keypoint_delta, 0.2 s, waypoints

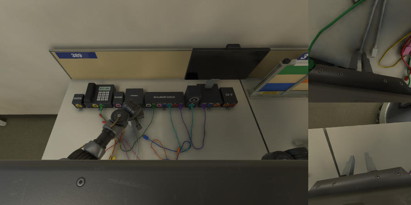R 530 756 78, 0 100 0, -99 0 -17, 30. L -118 816 353, -4 99 17, -98 0 -21, 12. Base. Head 0 60. Camera 830, 0 87 50, 100 0 0

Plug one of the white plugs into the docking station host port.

R500500500 L502469500512500503489500497 B500500500 E500499
